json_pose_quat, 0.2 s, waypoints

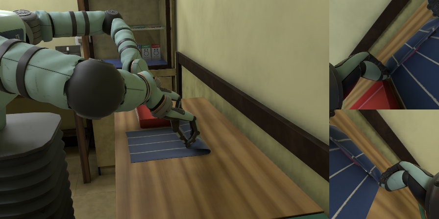R 550 -94 840, 13 0 -99, 99 0 13, 0, tips 14 37 103, 18 48 105, 3 44 103. L 550 92 841, 13 0 -99, -99 0 -13, 0, tips 11 -33 105, 16 -42 105, 3 -41 106. Base. Camera 389 -828 1191, 13 94 -32, 99 -15 -3
{"right": {"position": [0.550, -0.094, 0.840], "rotation": [0.045, 0.705, 0.706, 0.047], "gripper": 0.000, "thumb": [0.014, 0.037, 0.103], "index": [0.018, 0.048, 0.105], "middle": [0.003, 0.044, 0.103]}, "left": {"position": [0.550, 0.092, 0.841], "rotation": [0.046, -0.705, 0.706, -0.045], "gripper": 0.000, "thumb": [0.011, -0.033, 0.105], "index": [0.016, -0.042, 0.105], "middle": [0.003, -0.041, 0.106]}, "base": [0.000, 0.000, 0.000]}

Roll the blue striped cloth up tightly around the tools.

{"right": {"position": [0.546, -0.094, 0.826], "rotation": [0.041, 0.705, 0.707, 0.041], "thumb": [0.014, 0.045, 0.100], "index": [0.017, 0.041, 0.102], "middle": [0.003, 0.044, 0.104]}, "left": {"position": [0.546, 0.093, 0.827], "rotation": [0.041, -0.705, 0.707, -0.038], "thumb": [0.014, -0.049, 0.099], "index": [0.016, -0.031, 0.101], "middle": [0.004, -0.037, 0.103]}}
